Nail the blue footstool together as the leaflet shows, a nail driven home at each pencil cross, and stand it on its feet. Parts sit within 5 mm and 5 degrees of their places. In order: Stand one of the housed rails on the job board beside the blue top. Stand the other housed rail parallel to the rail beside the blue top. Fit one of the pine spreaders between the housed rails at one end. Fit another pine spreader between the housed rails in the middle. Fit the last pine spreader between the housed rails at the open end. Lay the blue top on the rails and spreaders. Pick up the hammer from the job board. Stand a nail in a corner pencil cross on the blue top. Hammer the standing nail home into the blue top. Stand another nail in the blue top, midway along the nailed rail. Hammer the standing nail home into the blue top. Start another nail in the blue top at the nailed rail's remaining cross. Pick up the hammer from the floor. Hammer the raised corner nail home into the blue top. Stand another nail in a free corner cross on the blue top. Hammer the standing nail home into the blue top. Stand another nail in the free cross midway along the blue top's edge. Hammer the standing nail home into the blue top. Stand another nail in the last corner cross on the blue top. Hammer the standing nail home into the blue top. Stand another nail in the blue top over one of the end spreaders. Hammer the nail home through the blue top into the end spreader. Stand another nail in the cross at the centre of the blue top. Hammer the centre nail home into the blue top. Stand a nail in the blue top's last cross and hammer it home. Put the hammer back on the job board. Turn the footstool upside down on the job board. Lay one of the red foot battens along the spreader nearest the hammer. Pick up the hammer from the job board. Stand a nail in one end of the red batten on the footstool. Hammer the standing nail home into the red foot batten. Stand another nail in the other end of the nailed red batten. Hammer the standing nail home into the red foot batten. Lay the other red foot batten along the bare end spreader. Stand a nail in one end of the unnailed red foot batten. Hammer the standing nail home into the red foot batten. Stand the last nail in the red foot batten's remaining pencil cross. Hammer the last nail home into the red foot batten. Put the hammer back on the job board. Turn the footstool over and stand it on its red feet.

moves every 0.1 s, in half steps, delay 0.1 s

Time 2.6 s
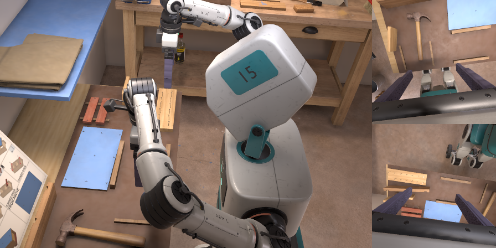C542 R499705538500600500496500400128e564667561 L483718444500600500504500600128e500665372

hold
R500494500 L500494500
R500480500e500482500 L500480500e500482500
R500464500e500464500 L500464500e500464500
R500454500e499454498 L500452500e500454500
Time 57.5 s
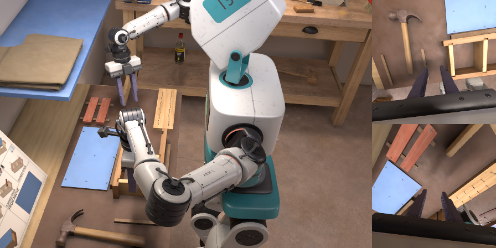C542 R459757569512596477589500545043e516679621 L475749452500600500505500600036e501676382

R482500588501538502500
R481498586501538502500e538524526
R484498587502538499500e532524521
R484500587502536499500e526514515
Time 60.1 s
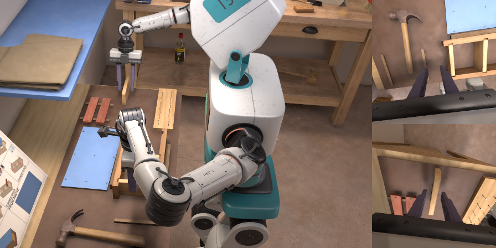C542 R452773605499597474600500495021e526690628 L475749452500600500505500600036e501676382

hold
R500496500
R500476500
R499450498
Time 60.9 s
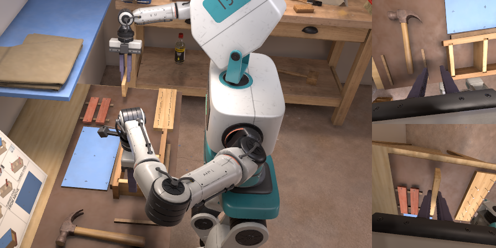C542 R453755603498597474600501497014e528684628 L475749452500600500505500600036e501677382

R520476445500466500500
R524492442499466498500
R523498440499464498500
R523500440500464500500
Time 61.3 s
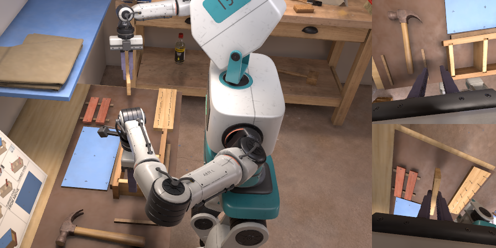C542 R457750591506597475597500522014e526683627 L475749452500600500505500600036e501676382

R524500442500464500500
R524500442498464501500
R522500443497464499500
R521500441499464498500e476484484
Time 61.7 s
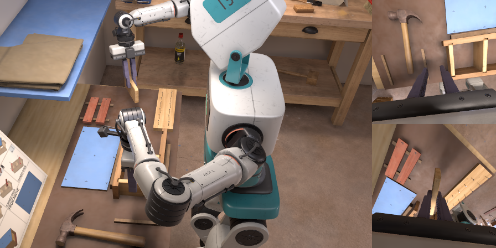C542 R462750579512597478588500548014e522681625 L475749452500600500505500600036e501676382

R523500440500464500500
R522498443500466500500
R522498445498466501500
R522500443498464501500
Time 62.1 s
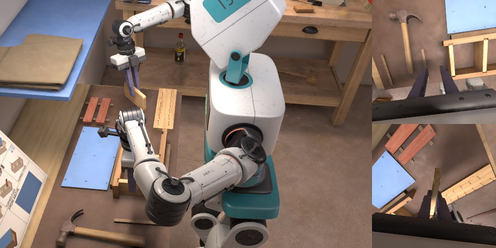C542 R467750566518597482572500570014e516678621 L475749452500600500505500600036e501676382

R522500443500464500500
R522500443499464498500
R522498443497464499500
R522498443498466501500e468482466
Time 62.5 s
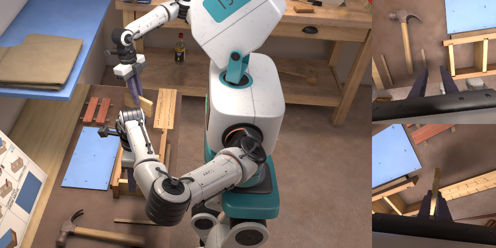C542 R472750553522597488549500587014e508677614 L475749452500600500505500600036e501676382

R522500443500466500500e465484461
R520500443500464500500e464488459
R520502445500464500500
R519502448498468501500
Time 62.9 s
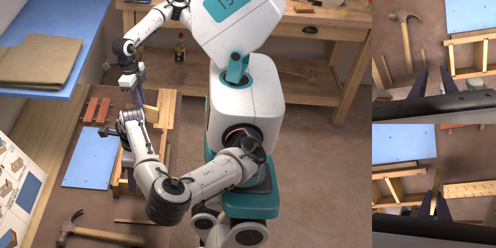C542 R477751541525597494524500597014e500673605 L475749452500600500505500600036e501676382

R518506457497472499500
R512510467499478498500
R505510482500490500500
hold
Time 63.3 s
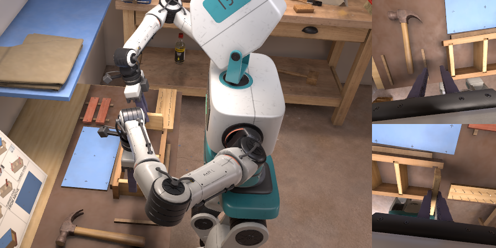C542 R480752532526597499505500600014e495673599 L475749452500600500505500600036e501676382

hold
hold
R502506499
R502512499
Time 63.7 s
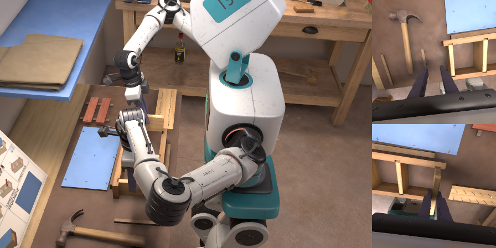C542 R480753532525597498506500600014e495674599 L475749452500600500505500600036e501676382

R501514502
R501514502
R500514500
R500512500
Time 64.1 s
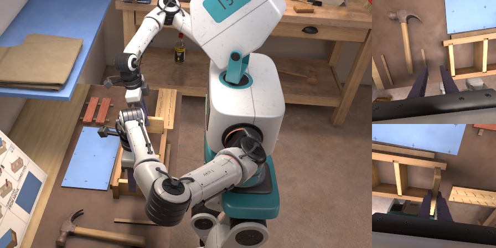C542 R480756532525597499506500600014e495675599 L475749452500600500505500600036e501676382

hold
R500502500
hold
hold
R500522500
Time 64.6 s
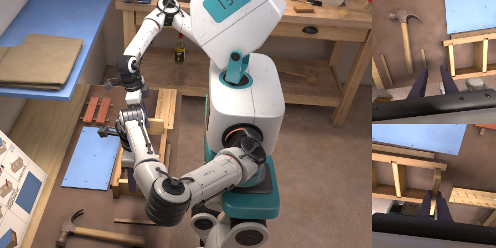C542 R480757532525597499506500600014e495676599 L475749452500600500505500600036e501676382

R500544500499500498500
R500556500
R500556500
R500548500
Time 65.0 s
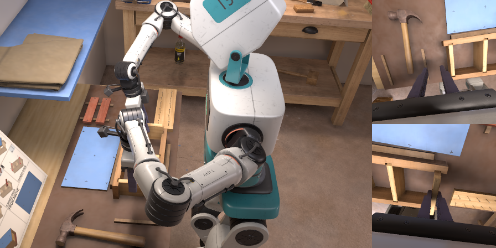C542 R480767532527596498506500600014e492681598 L475749452500600500505500600036e501676382

R500536500500500500522
R500520500
hold
hold
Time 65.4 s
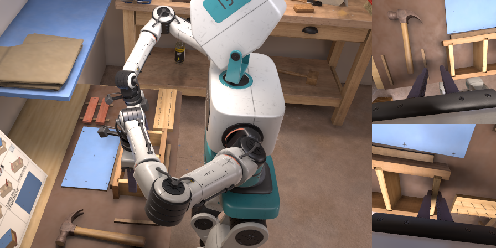C542 R480773532527596499505500600017e491684598 L475749452500600500505500600036e501676382

hold
hold
hold
hold
R500478500 L481510512505502496500
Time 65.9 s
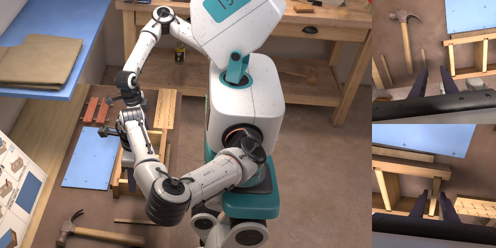C542 R480773532526596498506500600036e491684598 L475749452500600500505500600036e501676382

R500454500 L462520525510502493500
R494438502499498503500e512468505 L443530537513502488500
R488438508497494503500e515466508 L430538545516504484505
R466466519494486506500 L423542550520504483500
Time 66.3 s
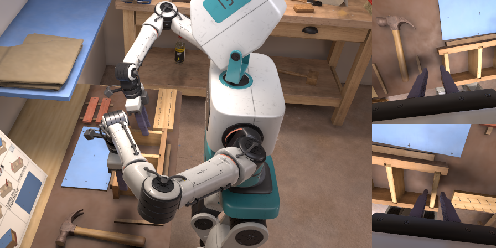C542 R479761533525597498503501600036e494678600 L464755460509599509507490599036e493681388

R448500529490478509500 L422542552520504485508
R439516534488474510500 L421542550519504486500
R436514535487474512507 L425538549519502486500
R436512535488474514500 L437532541517502488500
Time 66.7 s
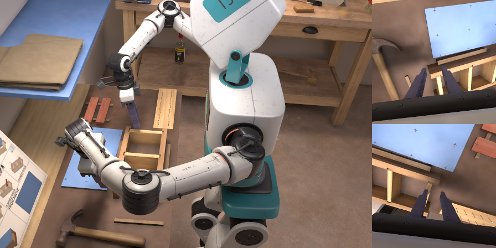C542 R466762540518598493485509598036e497681604 L447764471522595523507475597044e483691401

R436514535486472515508 L453524530512502492500
R438520535487472512500 L474512517
R441524533489474512500 L492502507503500501500
R452522526491480511500 L498500501
